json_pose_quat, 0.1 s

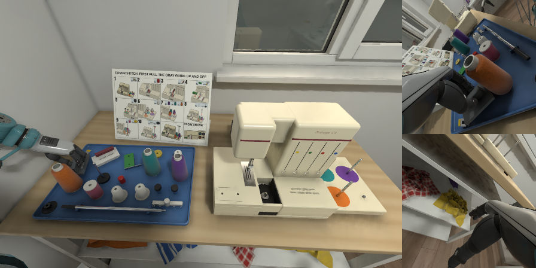R 341 -361 678, 0 0 -100, 100 0 0, 96, tips 15 -12 123, 21 106 124, 4 106 125. L 346 594 852, 12 7 -99, -57 82 -1, 8, tips 15 -36 124, 23 -59 125, 7 -59 125. Base. Head 22 42. Camera 159 31 1336, 69 28 -67, 38 -93 0
{"right": {"position": [0.341, -0.361, 0.678], "rotation": [0.000, 0.707, 0.707, 0.000], "gripper": 0.096, "thumb": [0.015, -0.012, 0.123], "index": [0.021, 0.106, 0.124], "middle": [0.004, 0.106, 0.125]}, "left": {"position": [0.346, 0.594, 0.852], "rotation": [0.069, -0.298, 0.952, 0.015], "gripper": 0.008, "thumb": [0.015, -0.036, 0.124], "index": [0.023, -0.059, 0.125], "middle": [0.007, -0.059, 0.125]}, "base": [0.000, 0.000, 0.000], "head": [0.386, 0.730]}

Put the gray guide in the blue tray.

{"left": {"position": [0.346, 0.593, 0.838], "rotation": [0.069, -0.298, 0.952, 0.016], "gripper": 0.000, "thumb": [0.018, -0.061, 0.113], "index": [0.021, -0.046, 0.119], "middle": [0.005, -0.045, 0.118]}}
